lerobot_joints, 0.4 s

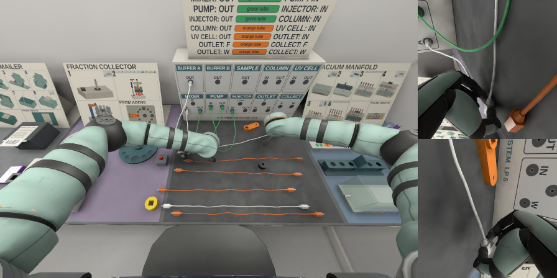R joints 69 59 -81 96 56 -94 70, 563 -343 889, 0 -71 -70, 98 13 -13, 4, tips 15 27 90, 15 49 91, 5 37 55. L joints 80 24 -94 89 99 -139 131, 464 132 854, -22 68 -70, -97 -18 13, 3, tips 15 -27 90, 15 -49 91, 6 -36 55. Torso joints 269. Base. Head 0 46. Camera 125 -1 1389, 62 0 -79, 0 -100 0
{"right_j1.pos": 68.6, "right_j2.pos": 58.8, "right_j3.pos": -81.3, "right_j4.pos": 95.7, "right_j5.pos": 56.0, "right_j6.pos": -93.9, "right_j7.pos": 70.5, "right_grip.pos": 5, "right_thumb_x.pos": 14.7, "right_thumb_y.pos": 26.6, "right_thumb_z.pos": 90.2, "right_index_x.pos": 15.2, "right_index_y.pos": 49.2, "right_index_z.pos": 91.3, "right_middle_x.pos": 5.3, "right_middle_y.pos": 37.5, "right_middle_z.pos": 54.6, "left_j1.pos": 79.7, "left_j2.pos": 24.4, "left_j3.pos": -93.8, "left_j4.pos": 88.9, "left_j5.pos": 99.2, "left_j6.pos": -138.6, "left_j7.pos": 130.7, "left_grip.pos": 4, "left_thumb_x.pos": 14.7, "left_thumb_y.pos": -27.3, "left_thumb_z.pos": 90.1, "left_index_x.pos": 15.3, "left_index_y.pos": -49.5, "left_index_z.pos": 90.7, "left_middle_x.pos": 5.6, "left_middle_y.pos": -36.2, "left_middle_z.pos": 54.9, "t1.pos": 268.7, "forward.pos": 0.0, "left.pos": 0.0, "turn_left.pos": 0.0, "pan.pos": 0.1, "tilt.pos": 45.9}

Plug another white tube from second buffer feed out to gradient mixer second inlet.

{"right_j1.pos": 68.6, "right_j2.pos": 58.8, "right_j3.pos": -81.3, "right_j4.pos": 95.7, "right_j5.pos": 56.0, "right_j6.pos": -93.9, "right_j7.pos": 70.5, "right_grip.pos": 1, "right_thumb_x.pos": 14.5, "right_thumb_y.pos": 29.7, "right_thumb_z.pos": 88.8, "right_index_x.pos": 15.3, "right_index_y.pos": 46.4, "right_index_z.pos": 89.7, "right_middle_x.pos": 5.3, "right_middle_y.pos": 37.5, "right_middle_z.pos": 54.5, "left_j1.pos": 82.8, "left_j2.pos": 26.1, "left_j3.pos": -93.9, "left_j4.pos": 91.7, "left_j5.pos": 103.8, "left_j6.pos": -140.5, "left_j7.pos": 132.5, "left_grip.pos": 0, "left_thumb_x.pos": 14.8, "left_thumb_y.pos": -30.2, "left_thumb_z.pos": 89.1, "left_index_x.pos": 15.3, "left_index_y.pos": -46.4, "left_index_z.pos": 89.7, "left_middle_x.pos": 5.6, "left_middle_y.pos": -37.2, "left_middle_z.pos": 52.9, "t1.pos": 268.7, "forward.pos": 0.1, "left.pos": 0.0, "turn_left.pos": 0.0, "pan.pos": 0.1, "tilt.pos": 45.9}
